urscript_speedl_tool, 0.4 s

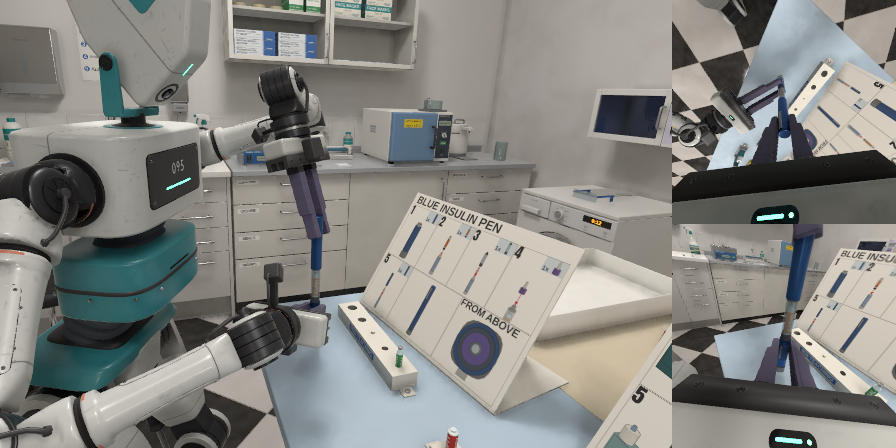R -28 398 722, 26 32 91, 96 0 -27, 19. L -24 238 729, 28 94 -17, 51 0 86, 19. Base. Camera 489, 1 30 95, 100 -4 0

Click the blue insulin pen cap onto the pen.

speedl(in_tool([0.000, 0.000, 0.000, 0.00, 0.00, 0.00]), a=5) # right
rq_move(255) # right
speedl(in_tool([0.004, 0.001, 0.010, 0.00, 0.00, 0.00]), a=5) # left
rq_move(255) # left
set_base([0.000, 0.000, 0.000])
